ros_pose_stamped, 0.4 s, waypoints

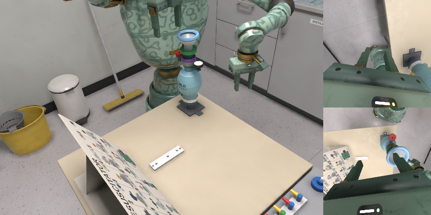R 415 -100 366, 1 1 -100, -48 88 0, 87. L 483 158 103, 0 -1 -100, -13 -99 1, 41. Base. Camera 1212 -322 712, -76 16 -63, 28 95 -10
right_pose: {position: {x: 0.4147, y: -0.0996, z: 0.3658}, orientation: {x: -0.247, y: 0.969, z: 0.003, w: 0.004}}
right_gripper: {position: 0.0872}
left_pose: {position: {x: 0.4826, y: 0.1584, z: 0.1035}, orientation: {x: 0.998, y: -0.065, z: -0.001, w: 0.006}}
left_gripper: {position: 0.0414}
base: {forward: 0.0000, left: 0.0000, turn_left: 0.000}

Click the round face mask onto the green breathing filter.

right_pose: {position: {x: 0.4267, y: -0.1924, z: 0.3543}, orientation: {x: -0.248, y: 0.969, z: 0.003, w: 0.000}}
left_pose: {position: {x: 0.4828, y: 0.1585, z: 0.1033}, orientation: {x: 0.998, y: -0.065, z: -0.002, w: 0.006}}
base: {forward: 0.0001, left: 0.0000, turn_left: 0.000}
